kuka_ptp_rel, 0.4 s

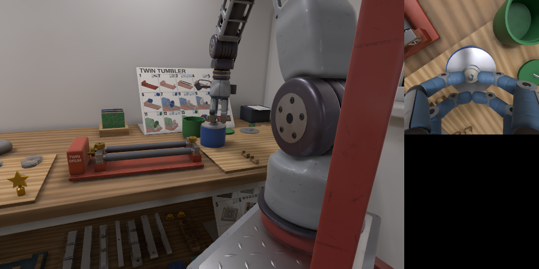R joints 35 20 118 1 42 24, 678 -263 90, 1 1 -100, 51 -86 0, 17, tips 19 -17 131, 18 17 131, -18 7 131, -18 -7 131. Torso joints 382. Base. Camera 205 420 290, 60 -75 -28, -78 -63 3

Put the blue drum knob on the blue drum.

PTP_REL {A1 0.01, A2 -1.08, A3 -0.53, A4 -0.03, A5 1.60, A6 0.04}
GRIP(35.3)
SET_thumb({thumb_x 0.0, thumb_y -9.5, thumb_z 0.6})
SET_index({index_x 0.0, index_y 10.1, index_z 0.1})
SET_middle({middle_x 0.0, middle_y 15.4, middle_z 0.4})
SET_ring({ring_x 0.0, ring_y -15.4, ring_z 0.4})
